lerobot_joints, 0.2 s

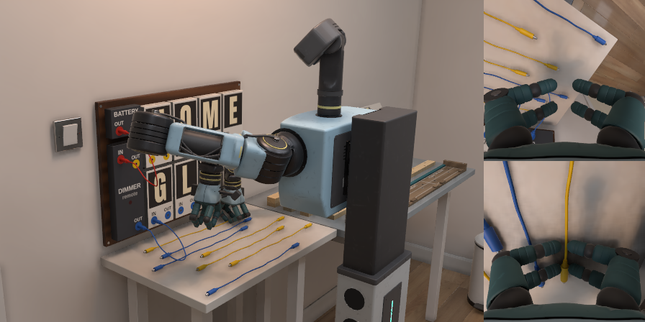R joints 68 33 -90 78 74 -74 52, 517 -167 -9, 0 0 -100, 100 -9 0, 6, tips 19 -11 108, 19 11 108, -19 13 108, -19 -12 108. L joints 114 50 -123 138 88 -78 19, 320 187 133, 1 16 -99, -43 89 13, 18, tips 19 17 109, 19 -17 109, -19 -17 109, -19 17 109. Torso joints 705. Base. Camera -684 1263 741, 61 -75 -27, -77 -63 1
{"right_j1.pos": 67.8, "right_j2.pos": 33.1, "right_j3.pos": -89.7, "right_j4.pos": 77.8, "right_j5.pos": 74.1, "right_j6.pos": -74.4, "right_j7.pos": 51.9, "right_grip.pos": 5, "right_thumb_x.pos": 18.6, "right_thumb_y.pos": -10.9, "right_thumb_z.pos": 108.2, "right_index_x.pos": 18.6, "right_index_y.pos": 11.3, "right_index_z.pos": 108.2, "right_middle_x.pos": -18.6, "right_middle_y.pos": 12.7, "right_middle_z.pos": 108.1, "right_ring_x.pos": -18.6, "right_ring_y.pos": -11.8, "right_ring_z.pos": 108.1, "left_j1.pos": 114.3, "left_j2.pos": 50.1, "left_j3.pos": -123.3, "left_j4.pos": 137.7, "left_j5.pos": 88.2, "left_j6.pos": -78.1, "left_j7.pos": 19.1, "left_grip.pos": 16, "left_thumb_x.pos": 18.6, "left_thumb_y.pos": 17.3, "left_thumb_z.pos": 109.1, "left_index_x.pos": 18.6, "left_index_y.pos": -16.6, "left_index_z.pos": 109.2, "left_middle_x.pos": -18.6, "left_middle_y.pos": -17.2, "left_middle_z.pos": 109.2, "left_ring_x.pos": -18.6, "left_ring_y.pos": 17.1, "left_ring_z.pos": 109.2, "t1.pos": 704.6, "forward.pos": 0.0, "left.pos": 0.0, "turn_left.pos": 0.0}

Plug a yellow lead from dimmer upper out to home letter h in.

{"right_j1.pos": 67.4, "right_j2.pos": 32.9, "right_j3.pos": -89.9, "right_j4.pos": 77.2, "right_j5.pos": 74.1, "right_j6.pos": -74.0, "right_j7.pos": 51.6, "right_grip.pos": 0, "right_thumb_x.pos": 18.6, "right_thumb_y.pos": -6.9, "right_thumb_z.pos": 109.2, "right_index_x.pos": 18.6, "right_index_y.pos": 7.3, "right_index_z.pos": 109.2, "right_middle_x.pos": -18.6, "right_middle_y.pos": 13.9, "right_middle_z.pos": 109.0, "right_ring_x.pos": -18.6, "right_ring_y.pos": -13.6, "right_ring_z.pos": 108.9, "left_j1.pos": 114.3, "left_j2.pos": 50.0, "left_j3.pos": -123.2, "left_j4.pos": 137.6, "left_j5.pos": 88.4, "left_j6.pos": -78.1, "left_j7.pos": 19.0, "left_grip.pos": 16, "left_thumb_x.pos": 18.6, "left_thumb_y.pos": 16.9, "left_thumb_z.pos": 109.7, "left_index_x.pos": 18.6, "left_index_y.pos": -17.5, "left_index_z.pos": 108.8, "left_middle_x.pos": -18.6, "left_middle_y.pos": -17.3, "left_middle_z.pos": 109.3, "left_ring_x.pos": -18.6, "left_ring_y.pos": 18.0, "left_ring_z.pos": 108.8, "t1.pos": 704.2, "forward.pos": 0.0, "left.pos": -0.1, "turn_left.pos": 0.0}
